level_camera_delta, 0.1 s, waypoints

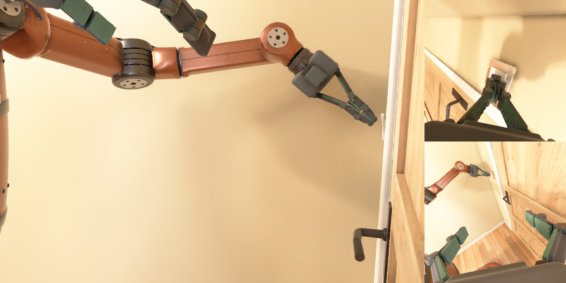R -63 -4 574, 49 54 69, 79 6 -61, 138. L 349 155 1133, 76 61 -22, 59 -79 -17, 0. Camera 1368, 0 18 98, 100 -1 0

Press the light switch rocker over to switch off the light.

R500500500 L506500499499499501501
